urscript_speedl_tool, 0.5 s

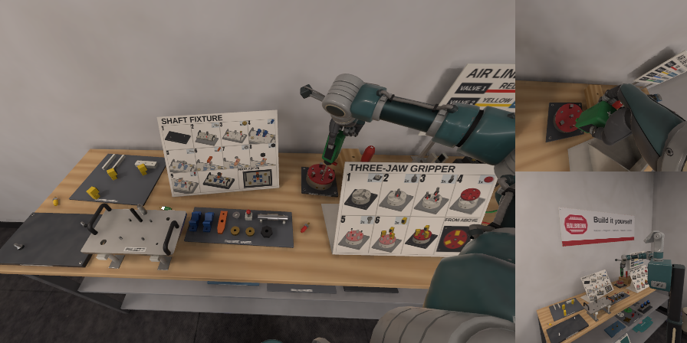R 245 418 519, 1 100 0, 65 0 76, 36, tips 15 19 124, 23 70 125, 6 70 125, -10 43 56, -22 42 51. Base. Head -20 47. Camera 664, 0 73 68, 100 0 0

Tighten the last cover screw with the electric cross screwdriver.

speedl(in_tool([-0.001, 0.000, 0.001, 0.00, 0.00, 0.00]), a=5)
rq_move(201)
set_thumb([0.000, 0.000, 0.000])
set_index([0.000, 0.000, 0.000])
set_middle([0.000, 0.000, 0.000])
set_ring([0.000, 0.000, 0.000])
set_little([0.000, 0.000, 0.000])
set_base([0.000, 0.000, 0.000])
set_head([0.00, 0.00])
